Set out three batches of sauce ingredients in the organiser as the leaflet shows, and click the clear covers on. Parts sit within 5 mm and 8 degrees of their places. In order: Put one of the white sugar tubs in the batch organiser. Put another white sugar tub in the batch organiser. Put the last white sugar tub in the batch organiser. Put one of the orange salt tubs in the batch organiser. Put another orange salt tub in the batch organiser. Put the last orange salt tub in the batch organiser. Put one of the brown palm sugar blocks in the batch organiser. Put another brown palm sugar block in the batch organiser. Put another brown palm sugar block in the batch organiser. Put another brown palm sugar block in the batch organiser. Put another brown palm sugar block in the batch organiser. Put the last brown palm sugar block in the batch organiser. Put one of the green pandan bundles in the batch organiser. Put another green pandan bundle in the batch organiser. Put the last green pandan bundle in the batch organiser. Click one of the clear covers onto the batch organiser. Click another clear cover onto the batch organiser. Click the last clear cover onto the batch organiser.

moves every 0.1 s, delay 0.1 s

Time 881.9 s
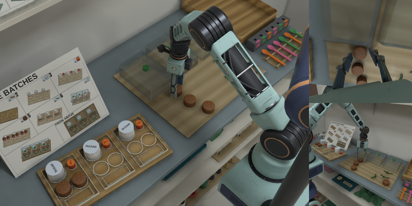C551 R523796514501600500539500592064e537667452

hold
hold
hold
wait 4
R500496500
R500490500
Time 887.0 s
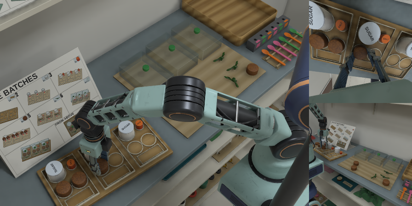C551 R453793424500600500539500592048e517671396

R500501500
hold
hold
hold
R500496500
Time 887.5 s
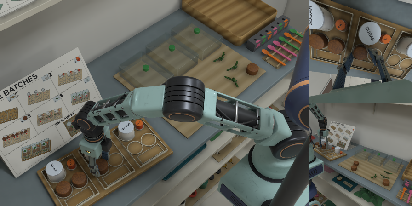C551 R453794424500600500539500592060e517671396

R500491500
R502484501
R505479505500500500504
R516479515
R527484525500499500500
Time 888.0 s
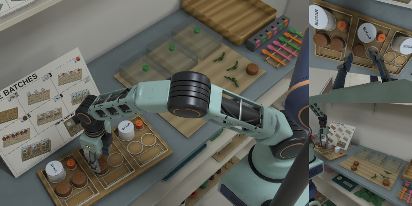C551 R458784428500600500539500592064e522665397

R534489532e516481512
R537491535500499499500
R537493535500499499500
R538495536500499499500
R538496535500499500500
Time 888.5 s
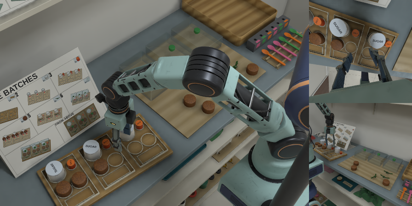C551 R478781447500600500537500593064e531655406

R539497536500499500500
R539497536500499499500
R539498536500499499500e511493516
R538499535
R538500535501498499500
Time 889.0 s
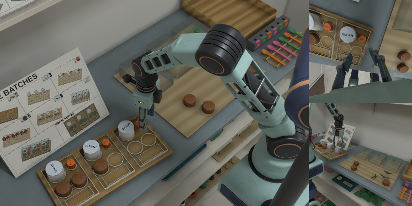C551 R500780467499600500535501594064e539650416

R538501535
R538501535500499500500
R538502536500499500500
R538503536
R537504534500499499500e505503521
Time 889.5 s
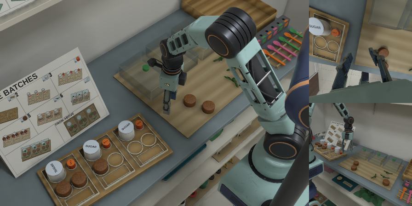C551 R521781486499600500532500595064e545648429

R536505533e504505521
R532507530
R528509525501499500500
R520511518
R512513511
